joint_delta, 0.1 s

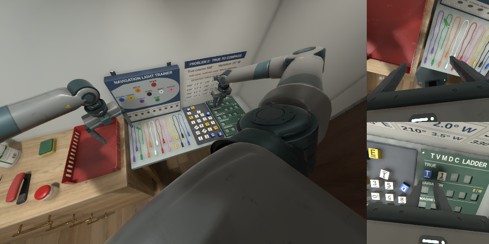R joints 55 85 -90 89 84 -52 30, 422 -681 57, 6 -3 -100, -40 -92 0, 33. L joints 86 14 -95 98 -95 84 -95, 559 -21 222, 0 0 -100, 0 -100 0, 128. Torso joints 857. Base. Camera 109 -53 752, 43 -39 -81, -67 -74 0

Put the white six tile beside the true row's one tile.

R488508502622423485624500 B500500500
